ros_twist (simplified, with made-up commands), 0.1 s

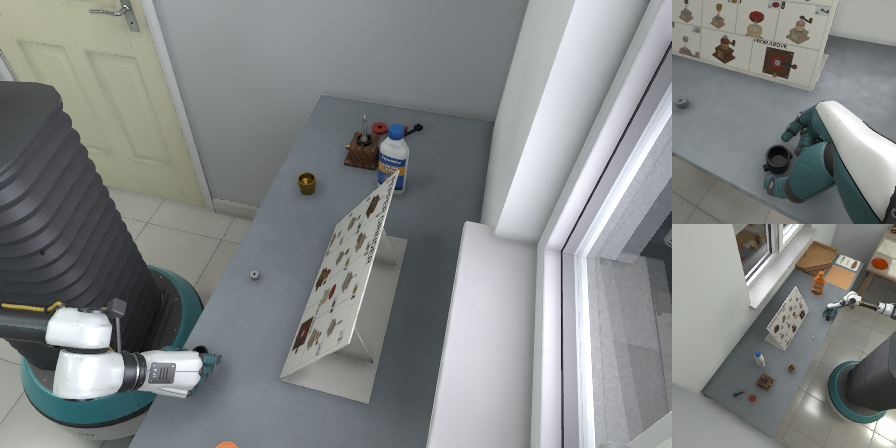R 488 -297 21, 5 57 -82, 100 -8 0, 31, tips 15 15 125, 15 78 125, 6 44 74, -10 40 66, -22 39 59. Base. Camera 800 -693 873, -8 66 -75, 100 9 -2

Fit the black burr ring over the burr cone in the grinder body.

twist: {linear: {x: -0.006, y: 0.001, z: 0.002}, angular: {x: 0.00, y: 0.00, z: 0.00}}
gripper: {position: 0.031}
thumb: {thumb_x: 0.000, thumb_y: 0.000, thumb_z: 0.000}
index: {index_x: 0.000, index_y: 0.000, index_z: 0.000}
middle: {middle_x: 0.000, middle_y: 0.000, middle_z: 0.000}
ring: {ring_x: 0.000, ring_y: 0.000, ring_z: 0.000}
little: {little_x: 0.000, little_y: 0.000, little_z: 0.000}
cmd_vel: {linear: {x: 0.000, y: 0.000}, angular: {z: 0.00}}
